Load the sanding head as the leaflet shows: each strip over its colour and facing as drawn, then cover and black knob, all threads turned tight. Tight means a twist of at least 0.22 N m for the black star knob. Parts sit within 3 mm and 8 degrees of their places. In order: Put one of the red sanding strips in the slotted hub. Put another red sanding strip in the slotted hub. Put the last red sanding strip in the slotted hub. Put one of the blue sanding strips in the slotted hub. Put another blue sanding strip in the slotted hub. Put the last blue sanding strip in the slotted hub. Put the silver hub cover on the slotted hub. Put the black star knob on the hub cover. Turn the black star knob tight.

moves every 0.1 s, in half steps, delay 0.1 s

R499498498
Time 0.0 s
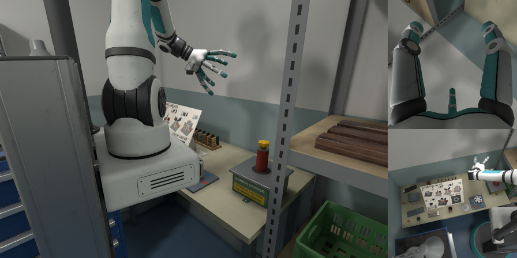C519 R529518475585553499499504600158t500410647i585472647m553573647r447573647l415472647e469438385

B499502502
B497509506
B494517512
B491526518
R496498499 B488533523
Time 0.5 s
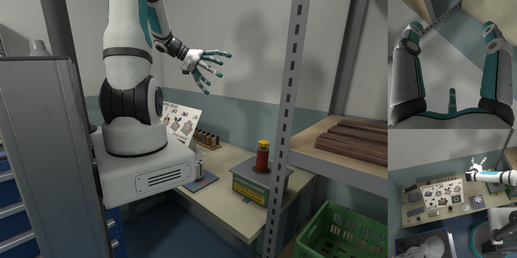C519 R520518482585553502496504600158t500410647i585472647m553573647r447573647l415472647e463438391

B486539528
B485542531
B484544532
B484545533
B484544532
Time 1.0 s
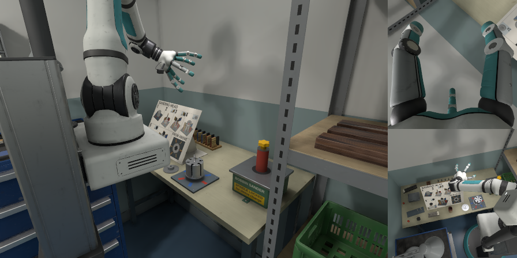C519 R487518505584553511485504599158t500410647i585472647m553573647r447573647l415472647e441438407

B485541530
B486537526
B489531522
B492523517
B495514511
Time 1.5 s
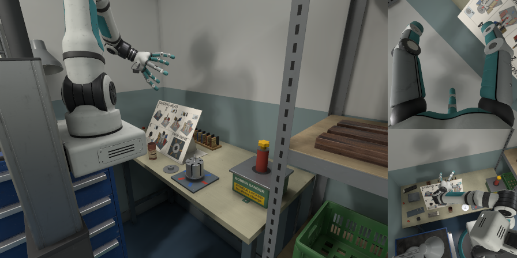C519 R459518520583552519476504597158t500410647i585472647m553573647r447573647l415472647e422438418

B498506504
hold
hold
hold
hold
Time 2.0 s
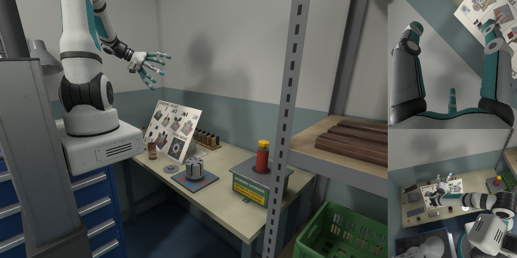C519 R457518520583553519475504597158t500410647i585472647m553573647r447573647l415472647e421438419

hold
hold
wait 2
R500508498e500510502
R500524498e500526502
R500540498e498540504
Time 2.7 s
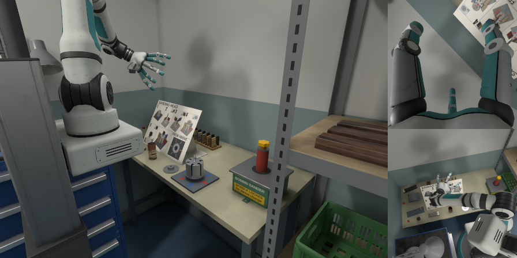C519 R457520521583553519475504597158t500410647i585472647m553573647r447573647l415472647e421441419

R502550498e498544506
R502550498e498544506
R502544496e500542504
R500538496e500542500
R500534496e500542498
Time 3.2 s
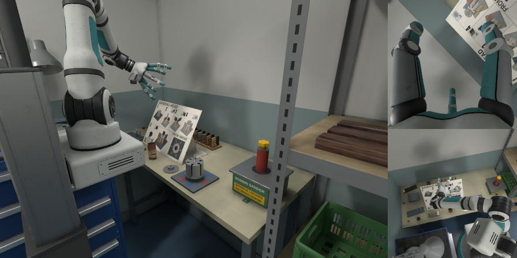C519 R457532521583552519475504597158t500410647i585472647m553573647r447573647l415472647e420452420

R500524498e500538496
hold
hold
hold
hold
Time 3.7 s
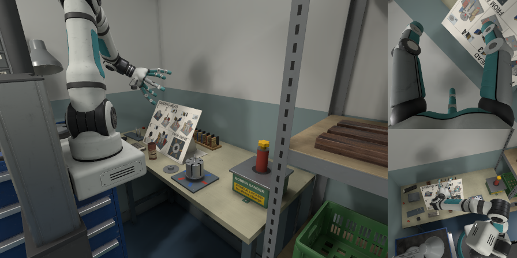C519 R457536521583552519475504597158t500410647i585472647m553573647r447573647l415472647e421457419

hold
R504500496498500500500t500502500i498501500m499498500r501498500l502501500
R510500496496500500500t500506500i494502500m497495500r503495500l506502500
R522500495490500502500t500509500i492503500m495493500r505493500l508503500
R536500496482500507500t500510500i491503500m494492500r506492500l509503500
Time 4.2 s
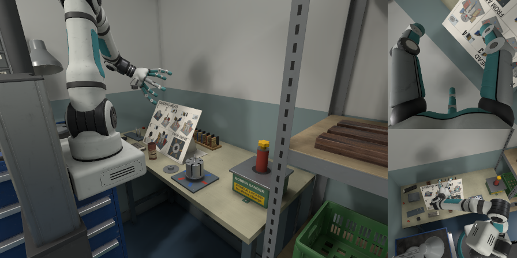C519 R459537520583554517475507597152t500416647i579474647m549568647r451568647l421474647e421457419

R554502494472498509500t500509500i491503500m494492500r506492500l509503500
R568504493464496512500t500507500i490503500m494492500r506492500l510503500
R576504493463494516500t500505500i490503500m494491500r506491500l510503500
R580504495463494518500t500505500i490503500m494491500r506491500l510503500
R580504495463492520500t500506500i490503500m493491500r506491500l510503500
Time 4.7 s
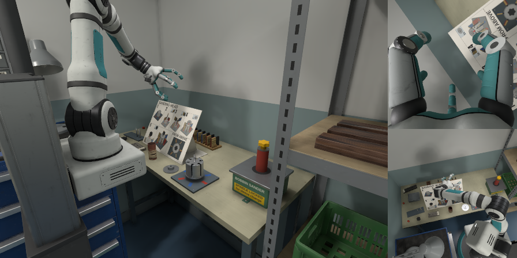C519 R476539519575567502469533589122t500428647i564479647m540554647r460554647l436479647e425458423

R578504497465488520500t500507500i490503500m493491500r507491500l510503500
R578504499469486521500t500508500i489504500m493491500r507491500l511504500
R578506499471486523500t500509500i489504500m493491500r507491500l511504500
R578508501473484525500t500509500i489504500m493491500r507491500l511504500
R576508503475482527500t500508500i489503500m493491500r507491500l511503500
